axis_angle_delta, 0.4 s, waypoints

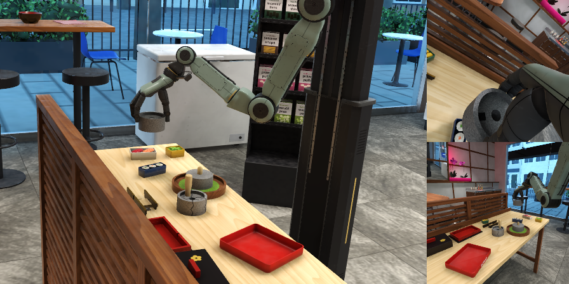R 443 -419 229, 0 -1 -100, 90 -43 1, 93, tips 19 -2 150, 28 111 150, 5 110 150, -16 106 145. Camera 1600 1214 805, -64 -70 -31, -75 65 7

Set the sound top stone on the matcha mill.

position: -4.6 13.6 -4.6; rotation: 0.05 0.04 1.00 7.8; gripper: 7.8; thumb: 0.1 2.8 0.1; index: -0.1 -2.1 0.0; middle: 0.1 -1.1 -0.1; ring: 0.0 0.0 0.0
